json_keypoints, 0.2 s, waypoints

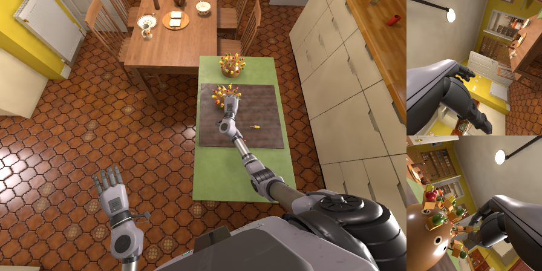R 593 -358 127, 54 -70 -48, 68 3 73, 0, tips 14 36 124, 21 59 125, 5 45 63, -12 42 56, -28 40 51. L 331 314 260, 68 42 -61, -73 29 -62, 96, tips 15 12 123, 26 -105 124, 5 -106 125, -16 -106 122, -40 -102 103. Base. Camera 209 -19 840, 29 -11 -95, -35 -94 0
{"right": {"points": [528.3, -274.6, 184.4, 585.7, -358.5, 119.9, 599.6, -358.0, 134.8], "thumb": [13.6, 36.5, 123.6], "index": [21.5, 58.8, 125.1], "middle": [5.0, 44.9, 62.9], "ring": [-11.7, 42.3, 55.8], "little": [-27.6, 39.7, 51.1]}, "left": {"points": [249.4, 264.5, 333.2, 288.4, 331.1, 224.5, 373.1, 297.8, 296.5], "thumb": [15.0, 12.0, 123.1], "index": [25.9, -105.4, 124.4], "middle": [5.0, -106.2, 125.3], "ring": [-16.1, -106.3, 121.7], "little": [-39.7, -102.0, 103.2]}, "base": [0.0, 0.0, 0.000]}

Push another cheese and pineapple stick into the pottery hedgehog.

{"right": {"points": [532.5, -273.0, 176.2, 590.1, -356.7, 111.7, 603.7, -356.2, 126.3], "thumb": [20.2, 60.6, 113.3], "index": [19.5, 34.0, 112.2], "ring": [-11.5, 41.9, 56.1], "little": [-27.4, 39.8, 51.0]}, "left": {"points": [249.7, 264.7, 332.8, 288.7, 331.3, 224.2, 373.4, 298.1, 296.1]}, "base": [-0.1, -0.1, 0.000]}
